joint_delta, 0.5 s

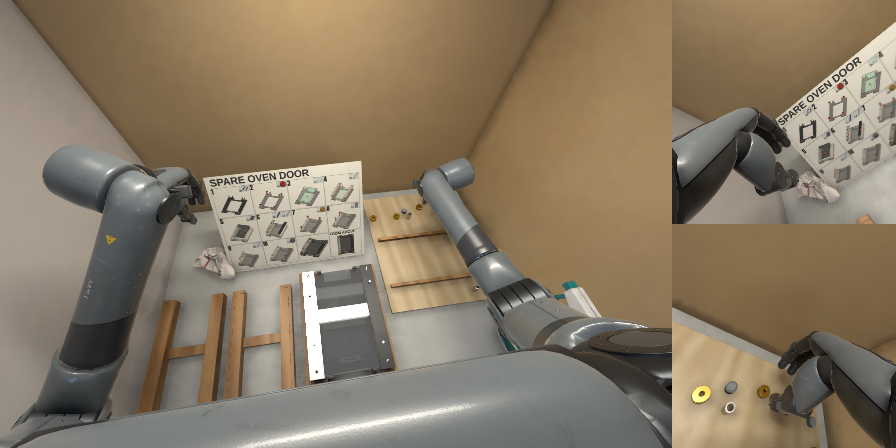R joints 20 27 -10 71 14 -54 26, 650 -390 56, 0 0 -100, 97 -26 0, 40, tips 17 21 124, 26 77 125, 6 78 125, -13 40 67. L joints 7 31 -10 135 20 -97 29, 499 241 284, 0 0 -100, -100 1 0, 35, tips 17 -21 123, 26 -72 125, 6 -73 125, -13 -40 66. Torso joints 797. Base. Camera 121 -10 711, 57 -8 -82, -14 -99 0

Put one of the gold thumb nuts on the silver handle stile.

R502501500497501501499486t500504500i500491499m500493499r500500499 L500500500500500500500499t500500500i500499499m500499500r500500500 B500500500
